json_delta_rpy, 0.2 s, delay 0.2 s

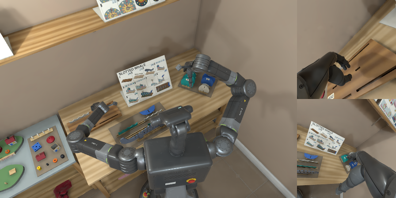R 408 -156 516, 0 0 -100, 100 0 0, 96, tips 15 -12 123, 21 106 124, 4 106 125, -13 107 122, -28 104 102. L 557 446 93, 0 20 -98, -92 -39 -8, 19, tips 15 -30 124, 24 -64 126, 7 -64 125, -10 -40 65, -22 -39 59. Base. Camera -367 140 1360, 62 -5 -79, -14 -99 -4

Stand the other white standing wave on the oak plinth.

{"right": {"position": {"x": 0.1, "y": -0.3, "z": -0.1}}, "left": {"position": {"x": -7.5, "y": -56.4, "z": 0.9}, "rotation": {"roll": -0.9, "pitch": -0.8, "yaw": -0.4}}}
